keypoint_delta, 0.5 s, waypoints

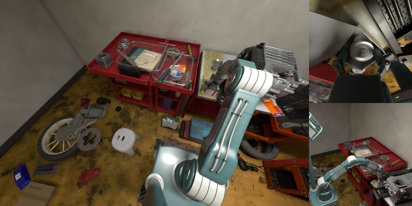R 453 621 527, 9 100 4, 39 0 -92, 60. Base. Head 18 58. Camera 1468, 0 85 53, 100 0 0

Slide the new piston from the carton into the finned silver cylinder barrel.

R500506499503500497497500507 B500500500
